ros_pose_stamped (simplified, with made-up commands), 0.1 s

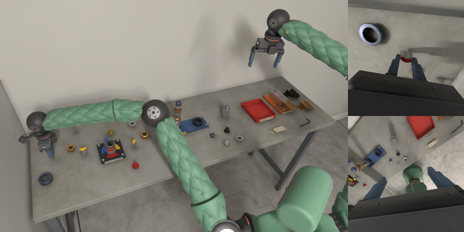R 696 31 457, 0 0 -100, 0 -100 0, 110. L 463 1016 68, 1 0 -100, 97 22 1, 31. Base. Camera -327 515 1078, 72 -6 -69, -3 -100 7
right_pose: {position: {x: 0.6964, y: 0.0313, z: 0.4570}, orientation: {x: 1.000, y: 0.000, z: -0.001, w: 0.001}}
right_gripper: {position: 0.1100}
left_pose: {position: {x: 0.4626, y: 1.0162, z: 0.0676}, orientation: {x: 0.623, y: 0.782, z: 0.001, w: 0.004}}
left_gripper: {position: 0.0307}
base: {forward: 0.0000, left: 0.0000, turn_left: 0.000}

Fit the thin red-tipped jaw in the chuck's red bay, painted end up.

right_pose: {position: {x: 0.6959, y: 0.0306, z: 0.4574}, orientation: {x: 1.000, y: 0.000, z: -0.001, w: 0.000}}
left_pose: {position: {x: 0.4654, y: 0.9980, z: 0.1172}, orientation: {x: 0.670, y: 0.743, z: 0.000, w: 0.004}}
left_gripper: {position: 0.0003}
